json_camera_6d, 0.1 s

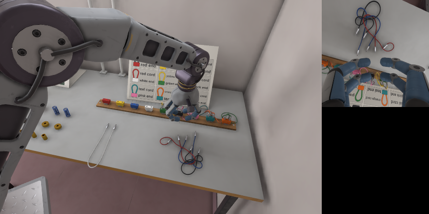R 78 38 704, -4 70 71, -99 8 -13, 19, tips 18 -17 131, 18 18 130, -18 17 131, -18 -17 130. Camera 622, 3 -74 -67
{"arm": {"position": [0.078, 0.038, 0.704], "rotation": [0.146, 0.710, -0.689, -0.988, 0.077, -0.130], "gripper": 0.019, "thumb": [0.018, -0.017, 0.131], "index": [0.018, 0.018, 0.130], "middle": [-0.018, 0.017, 0.131], "ring": [-0.018, -0.017, 0.130]}}

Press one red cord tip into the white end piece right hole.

{"arm": {"position": [0.077, 0.040, 0.703], "rotation": [0.176, 0.703, -0.689, -0.983, 0.091, -0.158], "gripper": 0.019, "thumb": [0.018, -0.018, 0.131], "index": [0.018, 0.018, 0.130], "middle": [-0.018, 0.018, 0.131], "ring": [-0.018, -0.017, 0.131]}}
